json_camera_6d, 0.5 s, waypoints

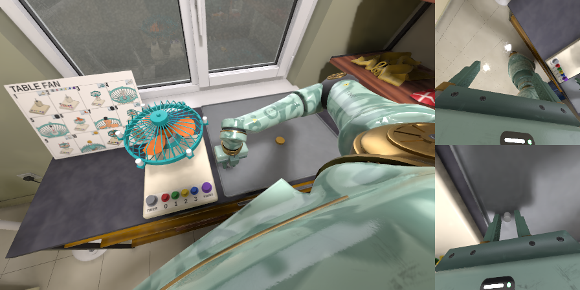R 47 80 594, 0 58 82, 97 -20 14, 29. L -474 190 73, 1 58 82, 64 -63 44, 110. Base. Head -34 55. Camera 556, 0 -58 -82
{"right": {"position": [0.047, 0.080, 0.594], "rotation": [-0.239, -0.793, 0.560, 0.971, -0.195, 0.138], "gripper": 0.029}, "left": {"position": [-0.474, 0.190, 0.073], "rotation": [-0.768, -0.521, 0.374, 0.641, -0.629, 0.440], "gripper": 0.110}, "base": [0.000, 0.000, 0.000], "head": [-0.588, 0.956]}

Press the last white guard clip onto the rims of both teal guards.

{"right": {"position": [0.047, 0.081, 0.595], "rotation": [-0.231, -0.795, 0.561, 0.973, -0.188, 0.133], "gripper": 0.000}, "left": {"position": [-0.474, 0.191, 0.073], "rotation": [-0.768, -0.521, 0.373, 0.641, -0.629, 0.440], "gripper": 0.110}, "base": [0.000, 0.000, 0.000], "head": [-0.587, 0.956]}
